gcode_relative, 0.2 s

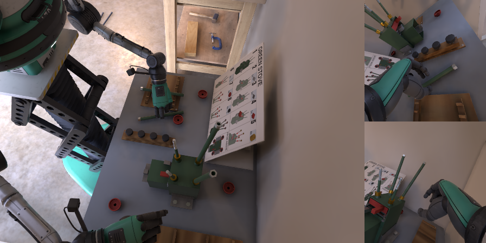R 444 -367 230, 59 49 -64, 68 14 72, 20, tips 15 23 124, 15 71 125, 7 43 74, -10 40 66, -21 39 60. L 341 61 40, -1 1 -100, -34 94 1, 28, tips 15 -25 124, 24 -68 125, 7 -69 125, -10 -40 66, -21 -39 60. Base. Camera 511 -445 883, -7 49 -87, 99 17 2

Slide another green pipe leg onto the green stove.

T1 G91 G1 X0.0 Y0.0 Z0.0 A0.0 B0.0 C0.0 S19.8
T2 G91 G1 X2.1 Y-1.4 Z-4.6 A0.0 B0.0 C0.0 S27.9
